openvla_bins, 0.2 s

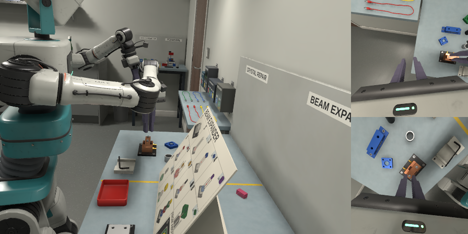R -115 51 1125, -6 95 31, -84 12 -53, 16. L -172 -138 1295, 23 88 41, 34 32 -89, 28. Base. Camera 497, 6 -95 -31

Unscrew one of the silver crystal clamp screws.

128 131 129 128 128 128 32 128 128 128 128 128 128 55 128 128 128
